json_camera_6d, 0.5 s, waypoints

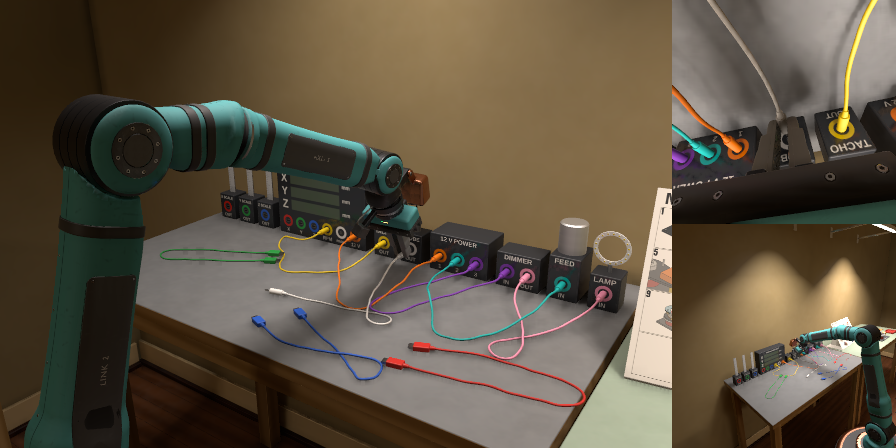R 144 56 1355, 29 71 64, -80 -18 57, 10. Camera 561, -3 -94 -34
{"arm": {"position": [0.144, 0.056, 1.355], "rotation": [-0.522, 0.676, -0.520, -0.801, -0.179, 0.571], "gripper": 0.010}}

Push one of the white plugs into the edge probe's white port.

{"arm": {"position": [0.152, 0.050, 1.366], "rotation": [-0.524, 0.670, -0.526, -0.802, -0.179, 0.571], "gripper": 0.000}}
